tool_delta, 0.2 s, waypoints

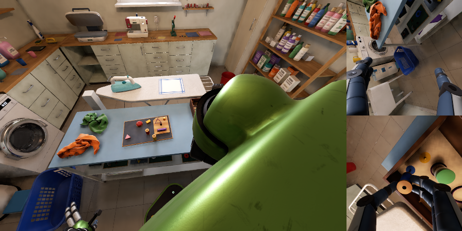R 397 746 778, 15 97 21, -54 26 -80, 23, tips 0 -20 144, 12 20 146, -12 20 146. L -420 713 -38, -59 69 42, 56 72 -41, 126, tips 0 75 145, 12 -74 147, -12 -74 147. Base. Head -48 52. Camera 855, 0 79 61, 100 0 0

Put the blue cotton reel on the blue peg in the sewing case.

R502503518501500500485t500503499i500497499m500497499 L500500500500500500500 B500500500
